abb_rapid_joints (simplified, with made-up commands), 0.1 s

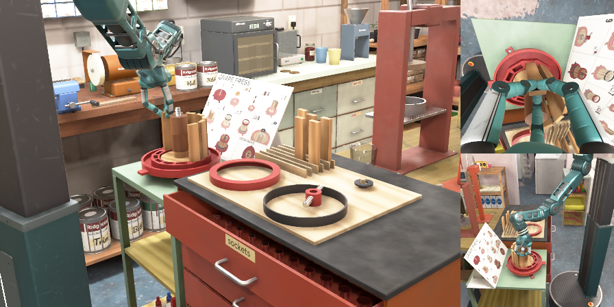R joints -29 47 54 30 -106 78, 533 291 100, 16 -8 -98, 72 -67 18, 8, tips 0 -9 148, 7 4 148, -17 10 153. Torso joints 834. Base. Camera -541 -871 481, 73 61 -32, 63 -77 -4
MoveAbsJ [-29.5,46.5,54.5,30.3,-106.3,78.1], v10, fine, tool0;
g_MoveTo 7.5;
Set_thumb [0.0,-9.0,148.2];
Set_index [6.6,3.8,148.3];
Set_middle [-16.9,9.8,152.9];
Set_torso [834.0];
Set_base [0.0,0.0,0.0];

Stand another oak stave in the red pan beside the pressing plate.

MoveAbsJ [-29.5,46.5,53.4,30.2,-105.3,77.6], v50, fine, tool0;
g_MoveTo 0.0;
Set_thumb [0.0,-5.4,146.9];
Set_index [-1.5,-0.8,143.3];
Set_middle [1.3,-0.9,143.1];
